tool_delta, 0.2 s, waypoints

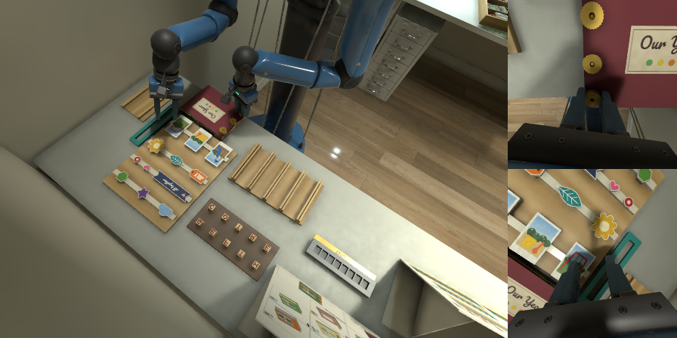R -229 695 543, -15 94 -31, -95 -22 -21, 42. L 16 745 615, 0 100 0, -66 0 75, 24. Base. Camera 788, 7 89 46, 100 -8 0

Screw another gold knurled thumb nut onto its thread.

R500499500 L500500500500500546510 B500500500
